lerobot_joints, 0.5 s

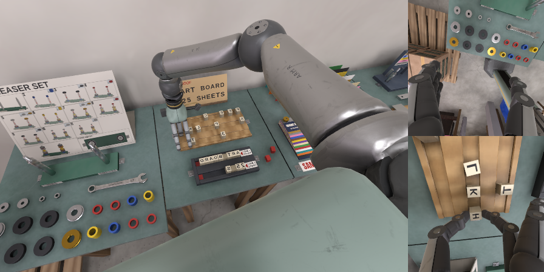R joints 88 13 -117 67 -67 13 -27, 590 -116 862, -8 0 -100, -99 13 8, 19, tips 0 -20 145, 23 99 132, 0 17 147, -23 103 129. L joints 11 129 -4 127 -71 35 -143, 347 445 1176, 0 0 -100, 0 -100 0, 126, tips 0 76 145, 23 -74 147, 0 -74 147, -23 -74 147. Torso joints 797. Base. Head -23 56. Camera 120 -26 1511, 51 -22 -83, -39 -92 0
{"right_j1.pos": 88.4, "right_j2.pos": 13.4, "right_j3.pos": -116.7, "right_j4.pos": 66.8, "right_j5.pos": -66.7, "right_j6.pos": 12.6, "right_j7.pos": -27.2, "right_grip.pos": 15, "right_thumb_x.pos": 0.0, "right_thumb_y.pos": -19.7, "right_thumb_z.pos": 144.9, "right_index_x.pos": 23.0, "right_index_y.pos": 99.2, "right_index_z.pos": 132.2, "right_middle_x.pos": 0.0, "right_middle_y.pos": 17.0, "right_middle_z.pos": 147.1, "right_ring_x.pos": -23.0, "right_ring_y.pos": 102.6, "right_ring_z.pos": 129.1, "left_j1.pos": 11.3, "left_j2.pos": 129.0, "left_j3.pos": -4.5, "left_j4.pos": 127.0, "left_j5.pos": -71.2, "left_j6.pos": 35.1, "left_j7.pos": -142.7, "left_grip.pos": 100, "left_thumb_x.pos": 0.0, "left_thumb_y.pos": 75.7, "left_thumb_z.pos": 144.9, "left_index_x.pos": 23.0, "left_index_y.pos": -74.1, "left_index_z.pos": 146.5, "left_middle_x.pos": 0.0, "left_middle_y.pos": -74.1, "left_middle_z.pos": 146.5, "left_ring_x.pos": -23.0, "left_ring_y.pos": -74.1, "left_ring_z.pos": 146.5, "t1.pos": 796.8, "forward.pos": 0.0, "left.pos": 0.0, "turn_left.pos": 0.0, "pan.pos": -23.1, "tilt.pos": 56.0}

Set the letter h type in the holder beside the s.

{"right_j1.pos": 91.4, "right_j2.pos": 18.5, "right_j3.pos": -114.3, "right_j4.pos": 76.8, "right_j5.pos": -69.2, "right_j6.pos": 10.6, "right_j7.pos": -23.5, "right_grip.pos": 2, "right_thumb_x.pos": 0.0, "right_thumb_y.pos": -9.8, "right_thumb_z.pos": 141.5, "right_index_x.pos": 23.0, "right_index_y.pos": 91.0, "right_index_z.pos": 138.9, "right_middle_x.pos": 0.0, "right_middle_y.pos": 2.9, "right_middle_z.pos": 141.1, "right_ring_x.pos": -23.0, "right_ring_y.pos": 92.3, "right_ring_z.pos": 137.6, "left_j1.pos": 11.3, "left_j2.pos": 129.0, "left_j3.pos": -4.5, "left_j4.pos": 127.0, "left_j5.pos": -71.2, "left_j6.pos": 35.2, "left_j7.pos": -142.7, "left_grip.pos": 100, "left_thumb_x.pos": 0.0, "left_thumb_y.pos": 75.7, "left_thumb_z.pos": 144.9, "left_index_x.pos": 23.0, "left_index_y.pos": -74.1, "left_index_z.pos": 146.5, "left_middle_x.pos": 0.0, "left_middle_y.pos": -74.1, "left_middle_z.pos": 146.5, "left_ring_x.pos": -23.0, "left_ring_y.pos": -74.1, "left_ring_z.pos": 146.5, "t1.pos": 796.8, "forward.pos": -0.1, "left.pos": -0.1, "turn_left.pos": 0.0, "pan.pos": -22.9, "tilt.pos": 56.0}
